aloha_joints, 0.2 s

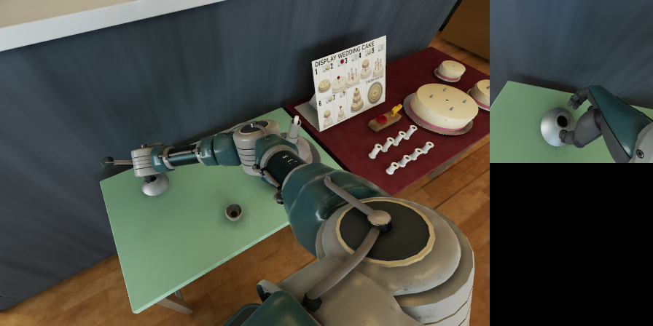R joints 57 24 -85 63 25 -52 99, 682 -98 89, 12 20 -97, 86 -51 0, 51, tips 15 14 124, 23 79 125, 7 80 125, -10 40 66, -21 39 60. Torso joints 812. Base. Head -41 54. Camera 111 -50 784, 44 -38 -81, -65 -76 0
[0.993, 0.414, -1.488, 1.104, 0.432, -0.915, 1.724, 0.53, 0.015, 0.014, 0.124, 0.023, 0.079, 0.125, 0.007, 0.080, 0.125, -0.010, 0.040, 0.066, -0.021, 0.039, 0.060, 0.812, 0.000, 0.000, 0.000, -0.714, 0.941]

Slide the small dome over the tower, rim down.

[0.977, 0.394, -1.486, 1.064, 0.413, -0.890, 1.733, 0.53, 0.015, 0.014, 0.124, 0.024, 0.080, 0.126, 0.006, 0.080, 0.125, -0.010, 0.040, 0.066, -0.021, 0.039, 0.060, 0.813, 0.000, 0.000, 0.000, -0.713, 0.941]
